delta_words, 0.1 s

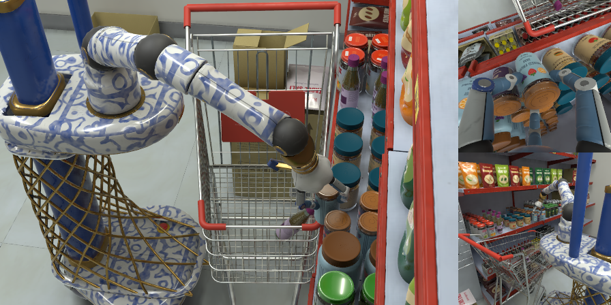R 163 1116 975, 35 92 18, 76 -39 51, 50, tips 0 -30 145, 31 17 146, -30 17 146. Base. Camera 1593, -4 70 71, 100 5 0

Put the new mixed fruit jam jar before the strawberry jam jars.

R right 2 up 2 tipaway 0 close 15t500521492i465485482m536485482 B500500500
